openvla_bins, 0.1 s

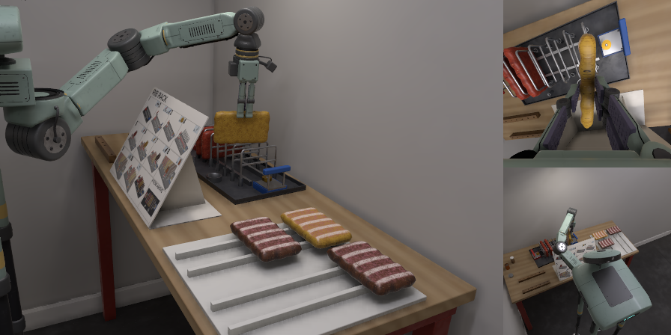R -23 -166 1300, -7 90 43, 23 43 -87, 25. Base. Camera 505, 5 -94 -34

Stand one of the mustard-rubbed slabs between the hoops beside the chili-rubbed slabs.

123 121 145 125 120 124 36 128 128 128
